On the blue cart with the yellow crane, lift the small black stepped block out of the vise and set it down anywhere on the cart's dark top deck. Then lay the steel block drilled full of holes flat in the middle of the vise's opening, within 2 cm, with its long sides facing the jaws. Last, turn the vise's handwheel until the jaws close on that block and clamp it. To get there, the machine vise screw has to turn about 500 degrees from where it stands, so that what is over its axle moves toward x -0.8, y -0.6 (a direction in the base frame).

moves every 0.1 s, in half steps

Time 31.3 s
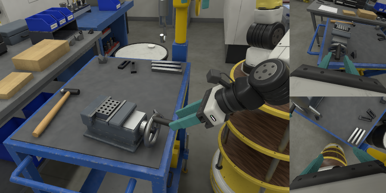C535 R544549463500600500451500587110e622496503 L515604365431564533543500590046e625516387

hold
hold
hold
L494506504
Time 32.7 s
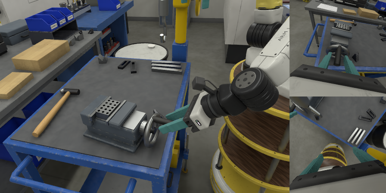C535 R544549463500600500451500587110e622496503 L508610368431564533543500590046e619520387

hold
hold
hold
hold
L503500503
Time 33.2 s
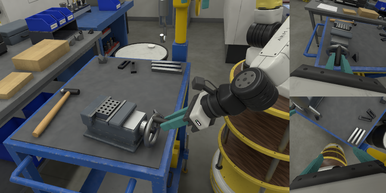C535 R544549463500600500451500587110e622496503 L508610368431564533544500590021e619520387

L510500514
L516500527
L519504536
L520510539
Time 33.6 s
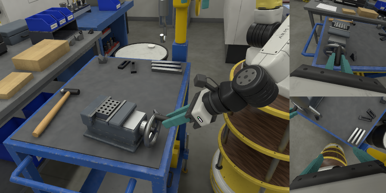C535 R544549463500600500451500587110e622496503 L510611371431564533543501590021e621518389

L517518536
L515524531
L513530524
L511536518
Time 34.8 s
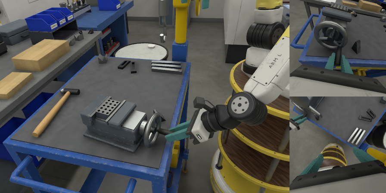C535 R544549463500600500451500587110e622496503 L512632376431564533543500590021e615526383

L493514478
L490504473
L487496470
L487492466
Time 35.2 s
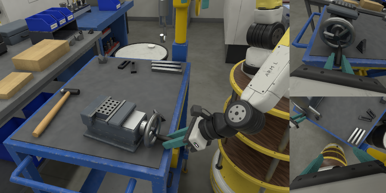C535 R544549464500600500451500587110e622496503 L510635372432565534544500590026e612530381

L485492463499500502500
L485492463
L488492466
L490494469
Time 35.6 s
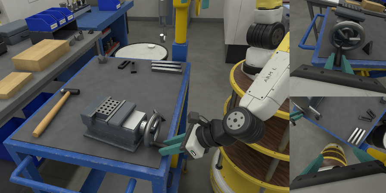C535 R544549463500600500451500587110e622496503 L507634366431564534544500590025e610533379

L491496471
L490496473500500500494
L493494477
L494490481
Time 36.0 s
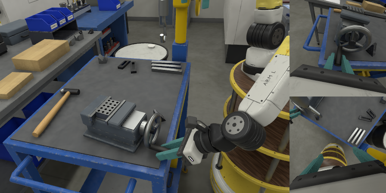C535 R544549464500600500451500587110e622496503 L504633360432564534544499590026e609536378

L496492486
L499496491497498501500
hold
hold
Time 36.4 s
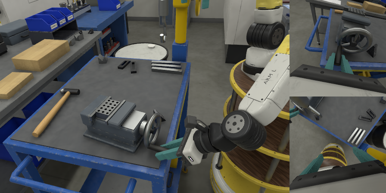C535 R544549464500600500451500587110e621496503 L504632359431564534544500590022e609536378

L499500496500500500497
hold
hold
L499492491
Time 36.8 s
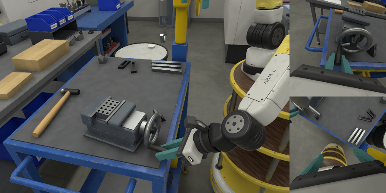C535 R544549463500600500451500587110e621496503 L504632359431564534544499590022e608536378

L498482489
L498466489499500502507
L497454490
L501444498
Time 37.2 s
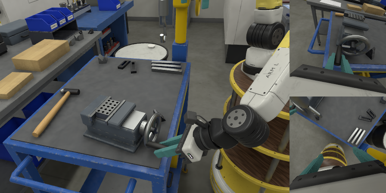C535 R544549463500600500451500587110e622496503 L503627357431564534544500590022e609534379

L506440506
L511442517500500500500
L515448524
L518456534
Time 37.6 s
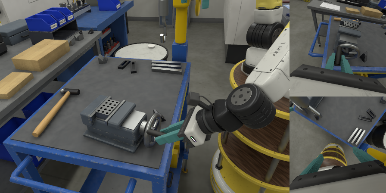C535 R544549463500600500451500587110e622496503 L505614360431564533544500590021e613527383

L520466539
L524478546
L525490549
L525504549
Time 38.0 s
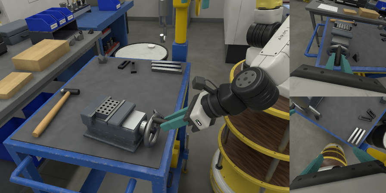C535 R544549463500600500451500587110e622496503 L508610368431564533543501590021e619520388

L523516548
L522530546
L518538538501502498490
L515542529500500500500
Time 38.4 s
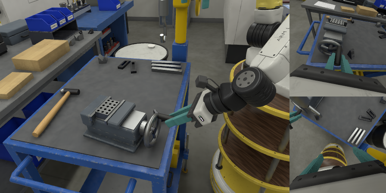C535 R544549463500600500451500587110e621496503 L513616377431564533544501590022e621518390

L512540521
L508538513
L506534508
L504534506
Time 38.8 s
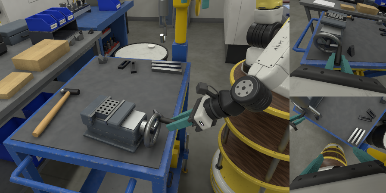C535 R544549463500600500451500587110e621496503 L514622379431564533544501590022e619519388

L502534505
L501530503
L501530503
L501530503
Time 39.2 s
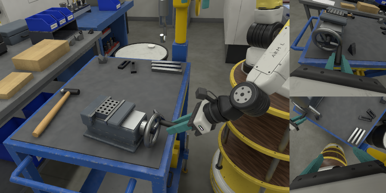C535 R544549464500600500451500587110e621496503 L514626379431564533544501590021e618521387

L503530503
hold
hold
hold
L502508501500500500526
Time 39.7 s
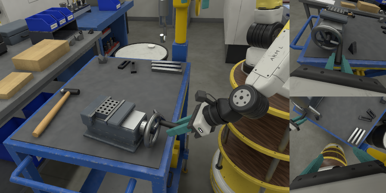C535 R544549463500600500451500587110e621496503 L514628379431564533544500590021e617522386

L502504501
L502500501
L504496501
L514486496
L527472488
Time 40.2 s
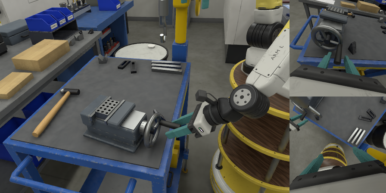C535 R544549463500600500451500587110e621496503 L515627379431564533544500590047e618521387

L546456478
L558446474
L563442471
L558446474
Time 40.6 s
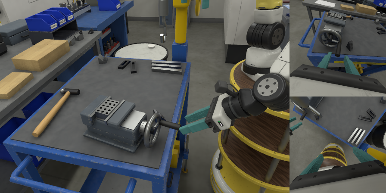C535 R544549463500600500451500587110e622496503 L526616374431564533543501590047e628514388

L545460480
L529474489
L515486495
hold
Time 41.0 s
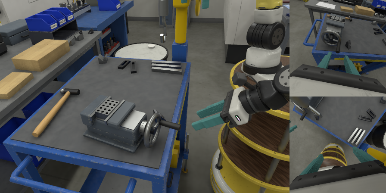C535 R544549463500600500451500587110e621496503 L533610370431564533543501590047e635510389

hold
hold
hold
hold
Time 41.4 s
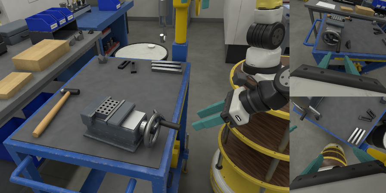C535 R544549463500600500451500587110e621496503 L533610370431564533544500590047e635510389

hold
hold
hold
hold
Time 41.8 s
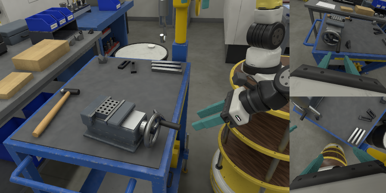C535 R544549463500600500451500587110e621496503 L533610370431564533544500590047e635510389

done
